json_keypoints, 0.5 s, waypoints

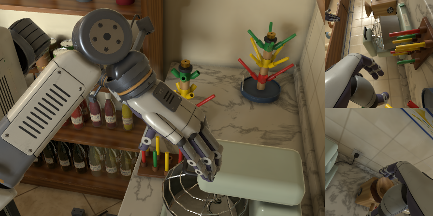R 619 -86 555, 0 0 -100, 100 0 0, 96, tips 15 -12 123, 21 106 124, 4 106 125, -13 107 122, -28 104 102. L 299 462 170, 86 30 -41, -43 85 -29, 36, tips 15 -21 124, 23 -72 126, 6 -72 125, -10 -40 65, -21 -39 59. Base. Camera 740 -461 969, -28 72 -63, 93 36 -1
{"right": {"points": [618.7, -86.2, 675.2, 560.7, -86.3, 555.2, 676.7, -86.3, 555.2], "thumb": [14.9, -12.0, 123.1], "index": [21.1, 105.6, 124.2], "middle": [3.9, 106.3, 125.3], "ring": [-12.6, 106.7, 121.6], "little": [-28.1, 104.4, 102.2]}, "left": {"points": [195.5, 426.7, 219.1, 286.8, 486.3, 161.7, 310.9, 438.6, 177.8], "thumb": [14.7, -21.2, 124.4], "index": [23.3, -72.0, 125.6], "middle": [6.3, -72.3, 125.3], "ring": [-9.6, -39.9, 65.4], "little": [-21.1, -39.4, 59.3]}, "base": [0.0, 0.0, 0.000]}

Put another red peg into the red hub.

{"right": {"points": [618.9, -86.5, 675.1, 560.8, -86.5, 555.1, 676.8, -86.5, 555.1]}, "left": {"points": [245.3, 344.8, 243.8, 329.8, 376.4, 159.8, 334.9, 320.6, 162.7], "thumb": [14.7, -21.4, 124.4], "index": [23.4, -71.9, 125.6], "middle": [6.2, -72.5, 125.2], "ring": [-9.7, -39.9, 66.3], "little": [-21.4, -39.4, 58.9]}, "base": [0.0, -0.1, 0.000]}
